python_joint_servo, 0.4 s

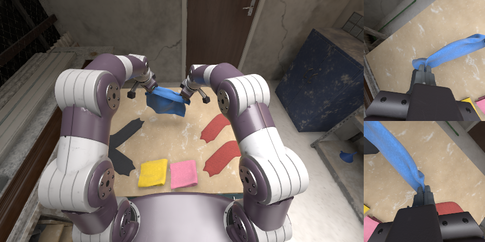R joints -16 24 30 66 8 33 -47, 600 -20 1053, 40 20 -89, 79 -57 23, 5. L joints -5 17 27 74 -5 34 -33, 602 154 1100, 47 1 -88, -58 -75 -32, 4. Torso joints 730. Base. Head 0 52. Camera 19 0 1599, 61 0 -79, 0 -100 0
right.servo_j([-0.273, 0.421, 0.527, 1.160, 0.146, 0.578, -0.826])
right.gripper.move(0.005)
left.servo_j([-0.086, 0.289, 0.476, 1.296, -0.094, 0.593, -0.572])
left.gripper.move(0.004)
torso.move(0.730)
base.move(0.000, 0.000, 0.000)
head.move(-0.001, 0.906)

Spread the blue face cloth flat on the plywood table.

right.servo_j([-0.268, 0.431, 0.524, 1.149, 0.152, 0.572, -0.852])
right.gripper.move(0.000)
left.servo_j([-0.082, 0.291, 0.471, 1.285, -0.093, 0.581, -0.574])
left.gripper.move(0.002)
